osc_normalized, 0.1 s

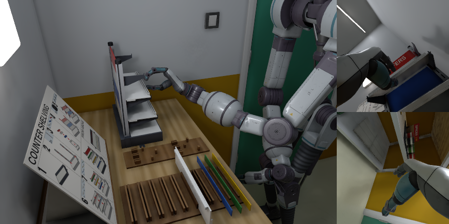R 235 -2 464, -10 -67 -73, 98 -18 3, 119, tips 21 -14 152, 30 130 154, 6 130 154. L 762 -119 1077, 98 16 -11, -13 10 -99, 26, tips 21 -35 154, 30 -81 155, 5 -81 154. Base. Camera 838 1021 1534, -13 -87 -48, -99 16 -3

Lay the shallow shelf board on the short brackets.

[0.000, 0.000, 0.000, 0.000, 0.000, 0.000, -1.00, 0.000, 0.000, 0.000, 0.000, 0.000, 0.000, 0.000, 0.000, 0.000, 0.000, 0.000, 0.000, 0.000, 0.000, 0.000, 0.57, 0.000, 0.000, 0.000, 0.000, 0.000, 0.000, 0.000, 0.000, 0.000, 0.000, 0.000, 0.000]
